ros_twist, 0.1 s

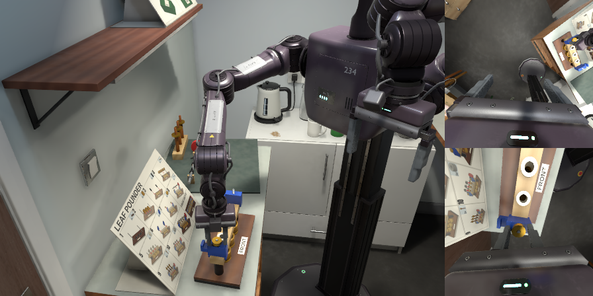R 554 -60 164, 0 0 -100, -80 60 0, 36. L 432 301 574, 0 0 -100, 0 -100 0, 110. Base. Camera 975 542 930, -52 -68 -52, -78 62 -4

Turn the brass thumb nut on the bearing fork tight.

right_twist: {linear: {x: -0.004, y: -0.004, z: -0.001}, angular: {x: 0.00, y: 0.01, z: 2.10}}
right_gripper: {position: 0.036}
left_twist: {linear: {x: 0.000, y: 0.000, z: 0.000}, angular: {x: 0.00, y: 0.00, z: 0.00}}
left_gripper: {position: 0.110}
cmd_vel: {linear: {x: 0.000, y: 0.000}, angular: {z: 0.00}}
